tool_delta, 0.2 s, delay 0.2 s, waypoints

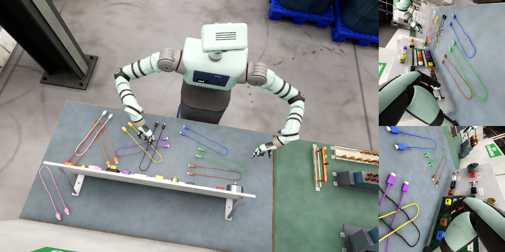R -178 1137 335, -25 87 -43, 87 1 -50, 42, tips 13 2 101, 13 75 101, 5 37 62. L 466 1117 249, 1 87 -50, 100 0 3, 61, tips 13 11 103, 13 -89 104, 5 -37 62. Base. Camera 1290, 6 93 35, 100 -6 0

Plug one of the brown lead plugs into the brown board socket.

R529607525524499542483t500510491i500491490m500500501 L500501501500500500501t500500500i501500500m500500500 B500501500
